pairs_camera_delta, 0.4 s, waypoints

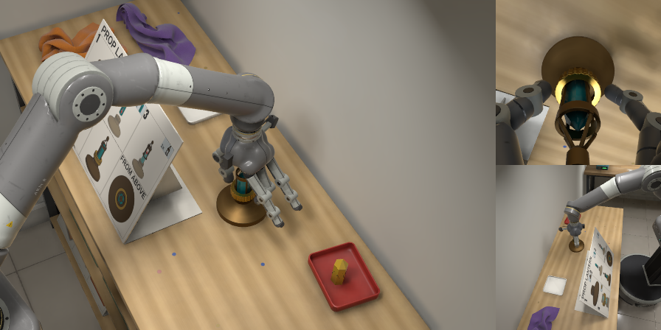R -9 47 1706, -4 64 77, 75 52 -40, 66, tips 0 -46 176, 30 125 157, 0 44 178, -30 124 157. Camera 1414, 4 -64 -77

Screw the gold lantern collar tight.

position x=+0 y=+0 z=+0 rotation rx=+2.0 ry=-33.5 rz=-39.7 grip=+1 thumb thumb_x=+0 thumb_y=+0 thumb_z=+0 index index_x=+0 index_y=+0 index_z=+0 middle middle_x=+0 middle_y=+1 middle_z=+0 ring ring_x=+0 ring_y=+0 ring_z=+0
